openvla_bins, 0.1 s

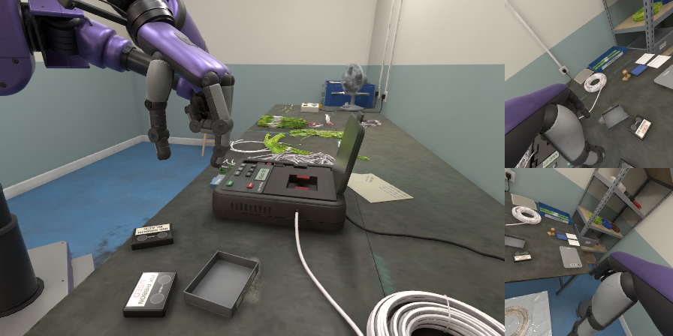R -552 -45 310, -1 94 34, 54 30 -79, 168, tips 26 -18 216, 37 182 218, 7 183 219, -22 184 213, -49 181 180. L -118 -31 538, -5 96 27, -93 -14 33, 62, tips 26 -19 218, 26 -138 220, 10 -76 130, -17 -70 115, -37 -68 104. Camera 379, 1 -94 -35

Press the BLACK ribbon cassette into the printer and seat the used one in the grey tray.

128 128 128 128 128 128 255 128 128 128 128 128 128 128 128 128 128 128 128 128 128 128 122 142 118 126 118 125 79 128 122 127 128 134 127 129 128 125 128 127 126 128 128 126
